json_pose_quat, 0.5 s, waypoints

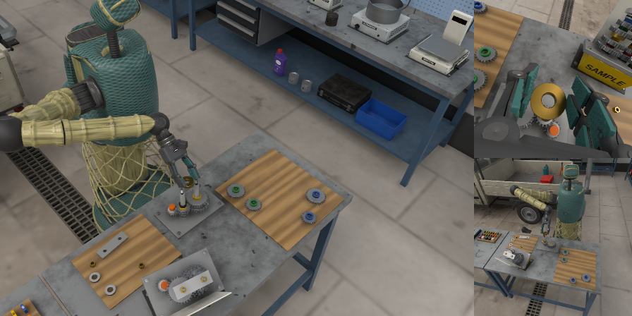R 708 -87 237, 70 5 -71, 7 -100 0, 50. Base. Camera 1598 -658 1455, -51 47 -72, 64 77 5
{"arm": {"position": [0.708, -0.087, 0.237], "rotation": [0.016, -0.924, -0.033, -0.381], "gripper": 0.050}, "base": [0.000, 0.000, 0.000]}

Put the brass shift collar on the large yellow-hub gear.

{"arm": {"position": [0.692, -0.033, 0.218], "rotation": [0.028, -0.923, -0.055, -0.379], "gripper": 0.039}}
